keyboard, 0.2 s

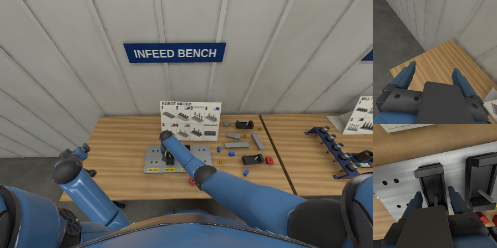R -109 860 394, 0 100 0, 100 0 2, 67. L -517 586 274, -56 60 57, 68 -5 73, 94. Base. Camera 911, 0 80 61, 100 0 0

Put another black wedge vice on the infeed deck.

R> d8 r32 q1
